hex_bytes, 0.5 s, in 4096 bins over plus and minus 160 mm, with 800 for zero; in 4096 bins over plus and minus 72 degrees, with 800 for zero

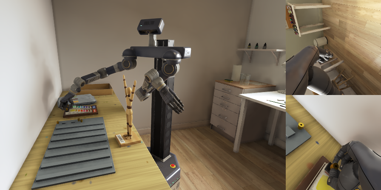R -580 483 1250, 1 100 0, -87 1 -49, 1, tips 17 35 106, 18 59 107, 7 43 67, -10 40 59, -21 40 54. L 205 348 994, 69 65 31, -14 -29 95, 96, tips 15 12 123, 21 -106 124, 4 -106 125, -13 -107 122, -28 -104 102. Base. Camera 533, 0 27 96, 100 -1 0

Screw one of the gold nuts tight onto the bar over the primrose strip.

80C7F67F88027F3E32FFF7EB7AB82D7E984D82B80080D7EA80180D7ED7F781A7E5800800800800800800000800800800800800800800800800800800800800800800800800800
